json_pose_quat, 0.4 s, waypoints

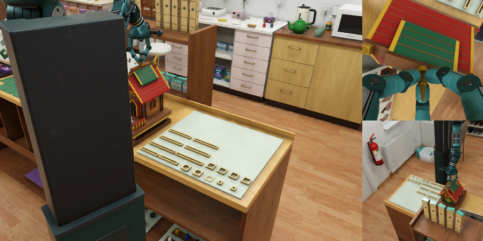R 435 -467 1184, 1 1 -100, -13 99 1, 7, tips 0 -12 151, 11 6 152, -10 6 151. Base. Camera -718 183 1627, 69 -53 -50, -60 -80 2
{"arm": {"position": [0.435, -0.467, 1.184], "rotation": [0.006, -0.066, 0.998, 0.006], "gripper": 0.007, "thumb": [0.000, -0.012, 0.151], "index": [0.011, 0.006, 0.152], "middle": [-0.010, 0.006, 0.151]}, "base": [0.000, 0.000, 0.000]}

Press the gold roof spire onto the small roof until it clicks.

{"arm": {"position": [0.434, -0.466, 1.186], "rotation": [0.012, -0.066, 0.998, 0.006], "gripper": 0.013, "thumb": [0.000, -0.015, 0.151], "index": [0.013, 0.008, 0.152], "middle": [-0.012, 0.007, 0.152]}}
